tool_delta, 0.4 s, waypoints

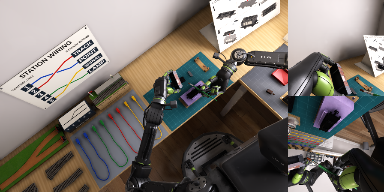R 124 895 328, -79 -37 -49, -4 82 -56, 2, tips 14 38 124, 23 55 125, 6 55 126, -10 43 56, -22 42 51. L 1 898 387, 59 63 50, 35 36 -86, 58, tips 15 4 125, 15 -93 127, 7 -45 63, -10 -43 56, -22 -42 51. Base. Camera 1825, -15 93 33, 99 16 0

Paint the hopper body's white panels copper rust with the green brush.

R548509535494517529498t502510497i499495498m499493497r500500500l500500500 L497453436500500500485t500490501i500509502m500500500r500500501l500500500 B500500500
